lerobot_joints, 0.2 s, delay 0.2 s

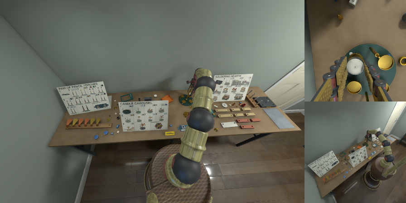R joints 42 55 19 45 1 60 62, 620 -532 80, 0 1 -100, -97 25 0, 36. Torso joints 273. Base. Camera 49 157 938, 57 -22 -79, -36 -93 0
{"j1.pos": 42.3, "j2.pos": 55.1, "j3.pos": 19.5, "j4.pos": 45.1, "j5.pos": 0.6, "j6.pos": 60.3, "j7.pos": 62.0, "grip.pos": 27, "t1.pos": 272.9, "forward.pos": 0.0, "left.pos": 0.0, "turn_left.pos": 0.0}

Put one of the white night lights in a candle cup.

{"j1.pos": 43.3, "j2.pos": 56.9, "j3.pos": 18.9, "j4.pos": 44.1, "j5.pos": 3.7, "j6.pos": 61.2, "j7.pos": 59.4, "grip.pos": 24, "t1.pos": 272.9, "forward.pos": 0.0, "left.pos": 0.0, "turn_left.pos": 0.0}
